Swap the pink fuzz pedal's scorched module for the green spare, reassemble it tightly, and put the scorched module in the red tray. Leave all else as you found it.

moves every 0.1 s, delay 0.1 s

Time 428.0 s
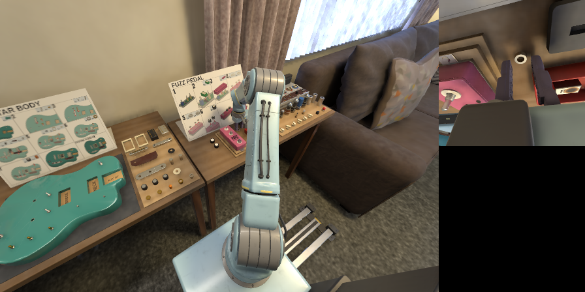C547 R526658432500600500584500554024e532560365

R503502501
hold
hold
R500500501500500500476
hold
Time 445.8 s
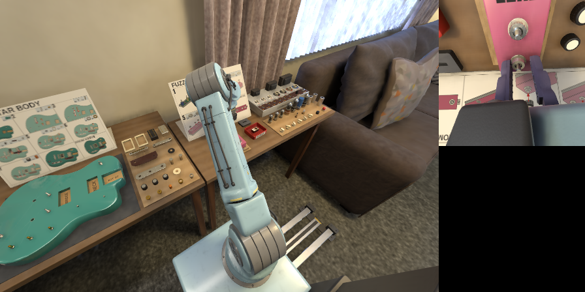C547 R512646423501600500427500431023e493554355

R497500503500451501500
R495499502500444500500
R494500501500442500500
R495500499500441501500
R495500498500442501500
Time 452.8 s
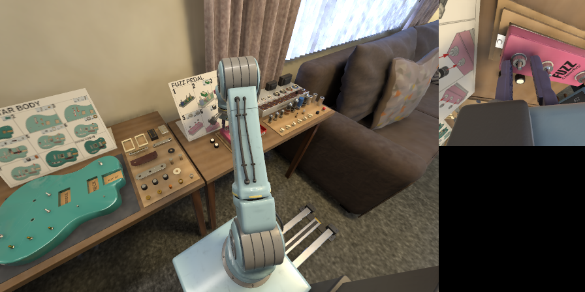C547 R508646423500600500594500465023e512548356

R501500494500441501500
R502500495501442501500
R503500495501441501500e525500500
R504500496500443500500
R505500497500445500500
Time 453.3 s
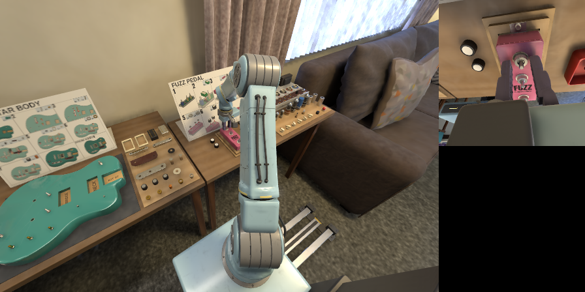C547 R508646420500600500572500569023e524547355

R505500498500444501500
R506500499500447501500
R505500501500448501500
R505500502500446501500
R504500503500450501500
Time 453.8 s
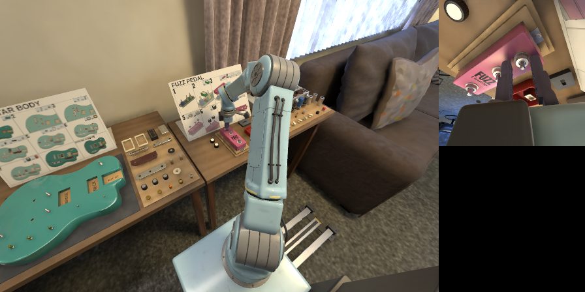C547 R511646419500600500476500597023e535549356

R502500503500458500500
R500500504501469500477
R499500502500484500500
R500501501500496500500
hold
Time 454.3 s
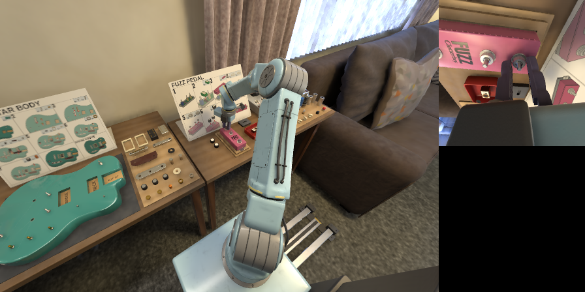C547 R512646421500600500421500561017e540552357

hold
R501501499
hold
hold
R501501499499513500500
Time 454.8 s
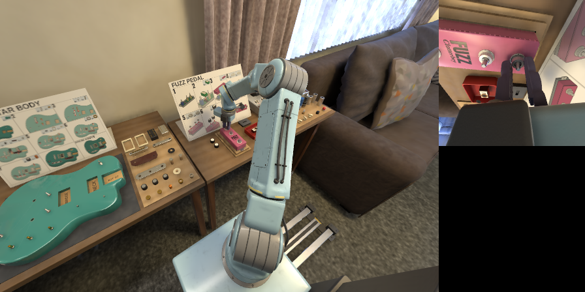C547 R512646421500600500420500561015e541552357

R500501498499527500500
R499501498500540500500
R498501497500549499500
R498501498499555499500e485495498
R498501498499556499500
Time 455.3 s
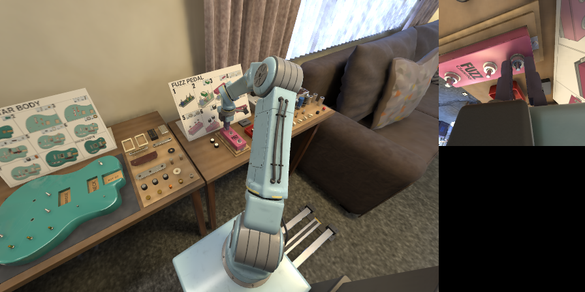C547 R511646420499600501465499594015e536550357

R498501499499556499500
R498501499499557499500
R498501500498558499500
R499501500498559499500
R499501500498560499500
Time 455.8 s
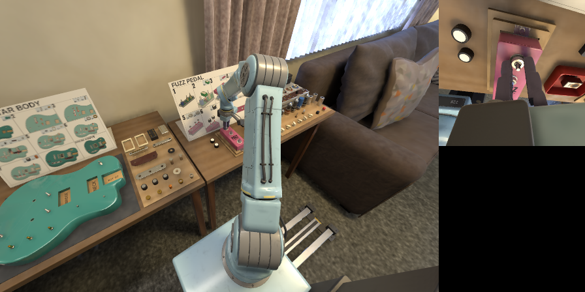C547 R509646421499600501564499577015e526547356

R500501501498560499500
R501501501498561499500
R501501501499561499500
R502501500499560499500
R502501500499561500500
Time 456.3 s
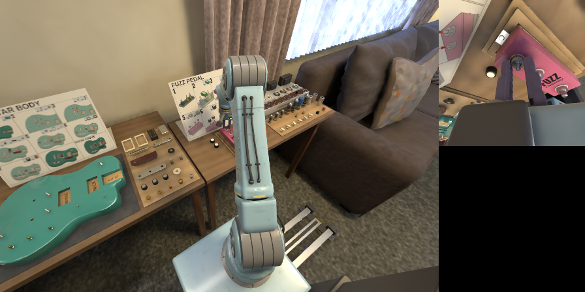C547 R509646423500600501597500477015e514548355

R503501500498559500500
R503502499498560500500e483505501
R503502499499561500500
R503502498499560500500
R503502498498560500500
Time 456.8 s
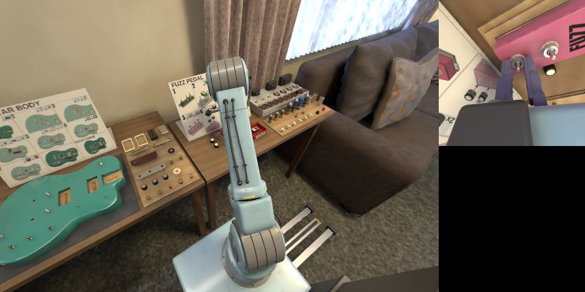C547 R510646424500600501521501402015e504550356

R503502497498560500500
R502501497499551500500
R501501497499541500510
R501501498499525500508
R500501499500511500500
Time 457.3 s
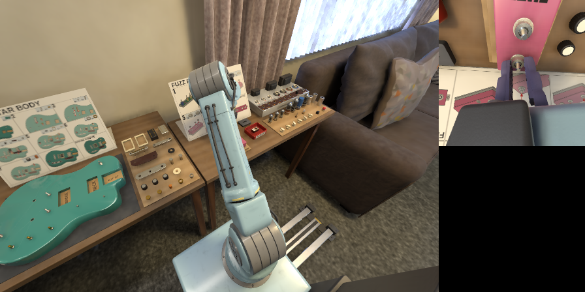C547 R512646423500600500431500428019e494553355

hold
hold
R499500501499492500500
R499500503500480500500
R498500503500465500500
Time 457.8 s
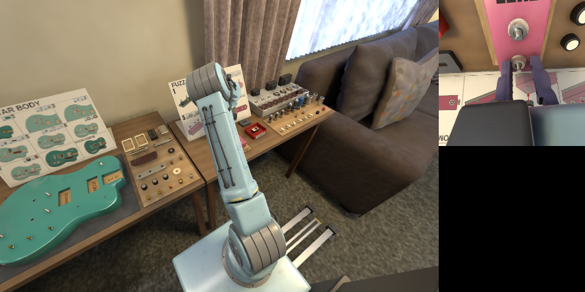C547 R512646423500600500427500431023e493553356

R497499503500452500500
R496500502500444501500
R495500501500441501500
R494500499500442501500
R494500498501441500500
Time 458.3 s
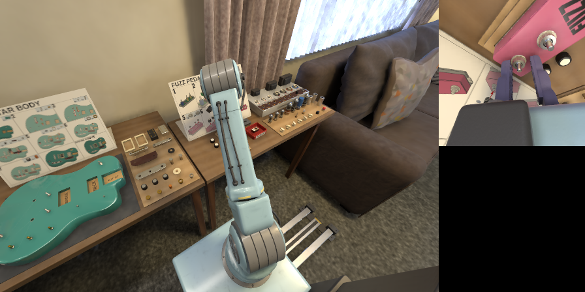C547 R510646424500600500509500400023e502551356

R496500497501443500500e521495500
R496499496500442501500
R497499495500442501500
R498500494500441500500
R500500494500442500500
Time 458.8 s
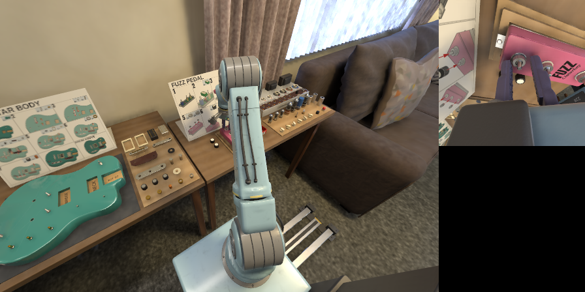C547 R508646423500600500594500465023e514548356

R501500494500441500500
R502500495500442501500
R503500496500441501500
R504500496500442501500
R504500497501444501500
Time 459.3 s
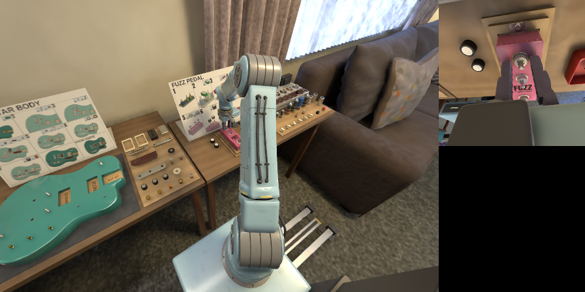C547 R509646420500600500572500569024e524547356

R505500498501446501500
R506500499500446500500
R505500500500447500500
R505500502500446501500
R505500503500449501500
